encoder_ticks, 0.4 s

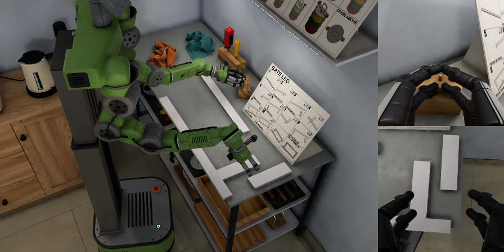R joints 13 -24 81 51 50 -111 90, 550 -248 159, 34 16 -93, 42 -91 0, 90, tips 18 -53 147, 18 53 146, -18 53 147, -18 -53 146. L joints 31 -3 39 43 93 -51 13, 670 353 99, 94 -23 -26, -24 -97 1, 0, tips 18 6 146, 18 -6 146, -18 -11 147, -18 8 147. Torso joints 737. Base. Camera 216 -1224 1463, 7 68 -73, 99 -11 -1
2201,1777,2973,2631,2612,786,3071,90,18,-53,147,18,53,146,-18,53,147,-18,-53,146,2402,2015,2488,2537,3111,1468,2195,0,18,6,146,18,-6,146,-18,-11,147,-18,8,147,737,0,0,2048

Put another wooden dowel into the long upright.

2201,1776,2973,2631,2612,786,3071,90,18,-53,147,18,53,146,-18,53,147,-18,-53,146,2409,1969,2547,2568,3073,1449,2259,0,18,3,144,18,0,143,-18,-2,143,-18,-1,143,737,0,0,2048
